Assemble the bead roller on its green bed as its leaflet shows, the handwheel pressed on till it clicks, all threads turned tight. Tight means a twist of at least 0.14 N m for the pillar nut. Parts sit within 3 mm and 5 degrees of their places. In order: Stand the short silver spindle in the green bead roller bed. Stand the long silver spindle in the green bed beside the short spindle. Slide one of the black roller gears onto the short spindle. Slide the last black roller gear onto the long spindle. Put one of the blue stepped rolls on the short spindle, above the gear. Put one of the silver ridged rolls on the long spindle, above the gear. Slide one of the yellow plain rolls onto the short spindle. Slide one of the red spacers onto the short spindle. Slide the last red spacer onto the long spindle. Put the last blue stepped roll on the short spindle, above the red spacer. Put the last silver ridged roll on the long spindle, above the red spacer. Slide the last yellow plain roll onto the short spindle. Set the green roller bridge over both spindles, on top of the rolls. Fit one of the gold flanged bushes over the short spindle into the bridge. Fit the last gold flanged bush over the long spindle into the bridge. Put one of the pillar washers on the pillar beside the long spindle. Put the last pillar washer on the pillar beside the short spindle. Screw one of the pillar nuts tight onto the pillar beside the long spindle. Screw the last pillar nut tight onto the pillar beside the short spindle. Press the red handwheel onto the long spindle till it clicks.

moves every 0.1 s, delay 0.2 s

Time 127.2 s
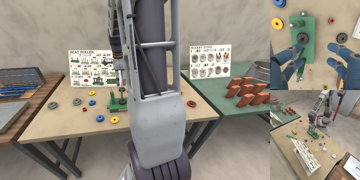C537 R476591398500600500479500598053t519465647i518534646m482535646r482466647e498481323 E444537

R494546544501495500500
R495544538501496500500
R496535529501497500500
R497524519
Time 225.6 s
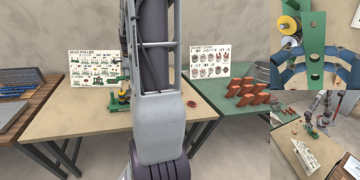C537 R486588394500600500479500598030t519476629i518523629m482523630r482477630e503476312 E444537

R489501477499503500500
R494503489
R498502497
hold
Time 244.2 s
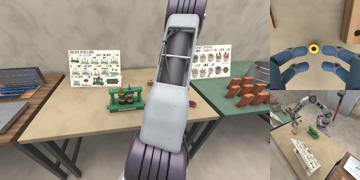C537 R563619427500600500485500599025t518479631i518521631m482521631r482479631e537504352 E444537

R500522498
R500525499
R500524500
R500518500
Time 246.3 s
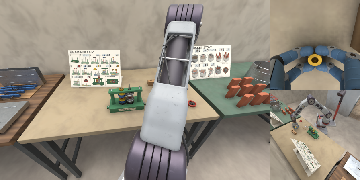C537 R563632426500600500485500599004t518490631i518509630m482507631r482490631e539510356 E444537

Ri500492496m500495496r500509496
R500497500
R500491500t500504498i500494497m500495497r500507497
R497482497m500494497
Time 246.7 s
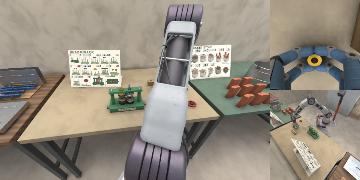C537 R563632426500600500485500599000t518491630i518506629m482506630r482493630e539510356 E444537

R490472493
R479464487t500504498i500493497r500508496
R469462481t500505498m500493496
R462463476
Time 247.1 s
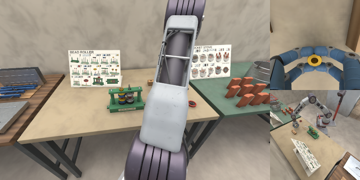C537 R558621423500600501485499599000t518491630i518506629m482506630r482493630e535502350 E444537

R458465473
R456467472
R455469471
R455470471
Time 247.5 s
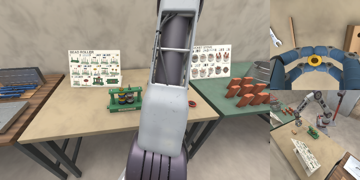C537 R541606413500600501485499599000t518492630i518506630m482506630r482494630e524489337 E444537

R455471471
R454472471
R454473471
R454474471
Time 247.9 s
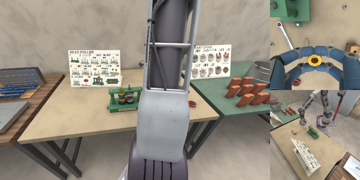C537 R522594400500600501485499599000t518492630i518506630m482506630r482494630e515479321 E444537

R454475471
R456476472
R462479476499501501500
R471485482
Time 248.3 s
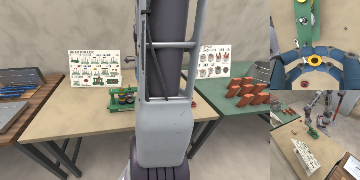C537 R503583388500600501485499599000t518492630i518506630m482506630r482494630e509474306 E444537

R481491488
R490495494
R496497498
hold
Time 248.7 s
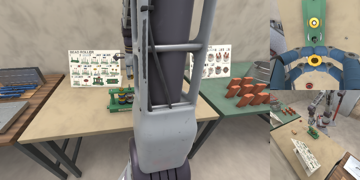C537 R494579382500600500486500599000t518492630i518506630m482506630r482494630e508472299 E444537

R500500500
hold
R499504500
R496510500
R493517500
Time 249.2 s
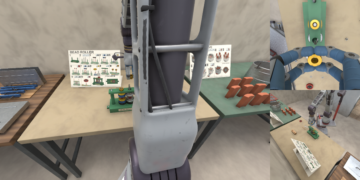C537 R493578382500600500486500599000t518492630i518506630m482506630r482494630e508472300 E444537

R492522500
R494521500
R497517501
R500514500
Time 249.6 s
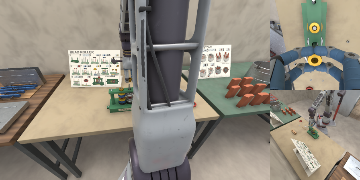C537 R491586382500600500486500599000t518492630i518506630m482506630r482494630e506474304 E444537

R501516500
R501517500
R501516500
R501512500
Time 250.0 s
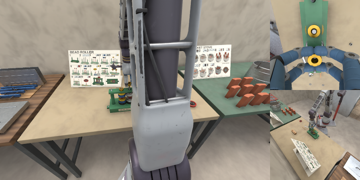C537 R491593382500600500486500599000t518492630i518506630m482506630r482494630e506475308 E444537

R501508500
R500505501
R500503503
R499502503
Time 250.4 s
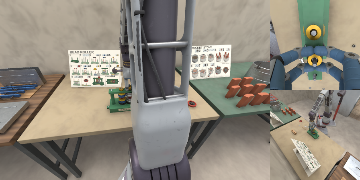C537 R491597382500600500486500599000t518492630i518506630m482506630r482494630e505475310 E444537

R498500500
R497500498
R499500496
R502500497
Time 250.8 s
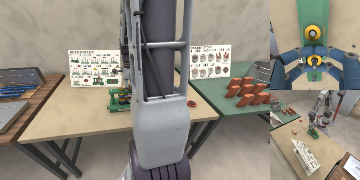C537 R490598383500600500486500599000t518492630i518506630m482506630r482494630e505476311 E444537

R504500498i500492496
R504500500
R503500503
R501500504
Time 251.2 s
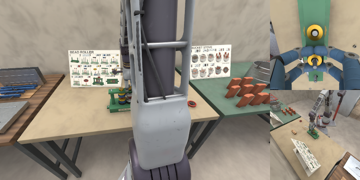C537 R491598382500600500486500599000t518492630i518506630m482506630r482494630e505475310 E444537

R498501504
R497501502
R498501499
R500501498
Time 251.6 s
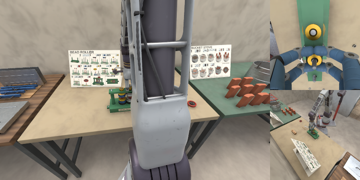C537 R491599383500600500486500599000t518492630i518505630m482506630r482493630e505476311 E444537

R500502499
hold
hold
hold
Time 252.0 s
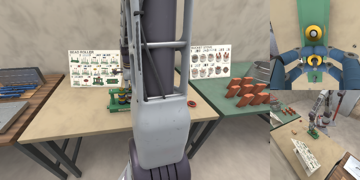C537 R491599382500600500486500599000t518492630i518505630m482506630r482494630e505476311 E444537

hold
Rt500502499i500496498m500496498r500504498
Rt500499500i500499500m500499500r500501500
Ri500501500m500501500r500499500
Rt500499500
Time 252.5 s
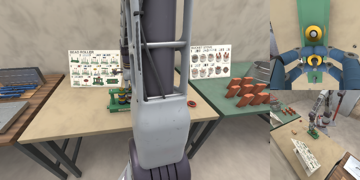C537 R491599382500600500486500599000t518491630i518506630m482507630r482493630e505476311 E444537

Ri500501500r500499500
Rt500499500m500501500r500499500
Rt500495500i500505500m500506500r500494500
Rt500490500i500512500m500511500r500489500
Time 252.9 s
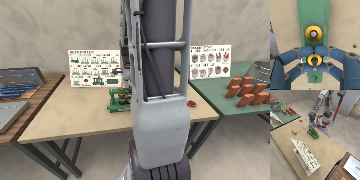C537 R491599382500600500486500599001t518490630i518507630m482508630r482492630e505476311 E444537

Rt500485501i500517499m500516499r500484499
Rt500486501i500515499m500510500
Rt501489501i500506500m500505500r500495500
Rt501493500i500500501m500500501r500500501
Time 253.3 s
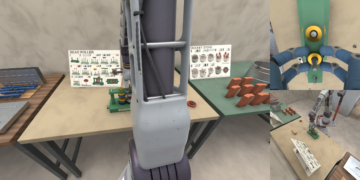C537 R491599382500600500486500599028t518477630i518521630m482521630r482478630e505476311 E444537

Rt500503500r500502501
Rt500507500
R500496500i500499500
R500490500t500504500r500501501
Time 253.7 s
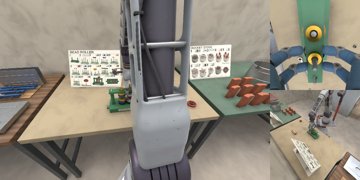C537 R491599382500600500486500599031t519475631i518522631m482521630r482478630e505476311 E444537

R503482500r500501500
R507475501
R519476501
R535487501
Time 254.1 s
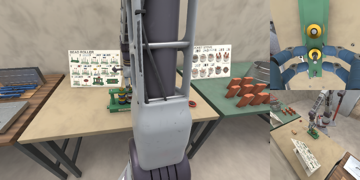C537 R492592382500600500486500599027t519479631i518522631m482521631r482479631e506474307 E444537

R549500501
R557511502
R560519502
R560524502
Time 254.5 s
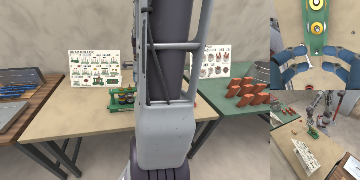C537 R511591383499600500486500599027t519479631i518522631m482521631r482479631e511474305 E444537

R559526502
R559527502
R558528502
R558530502
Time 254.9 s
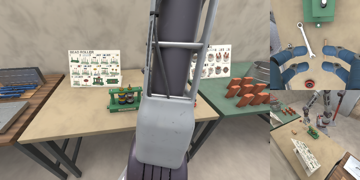C537 R536601384499600500486500599027t519479631i518522631m482521631r482479631e520477314 E444537

R557531502
R557531502500499499500
R553530502
R546527502
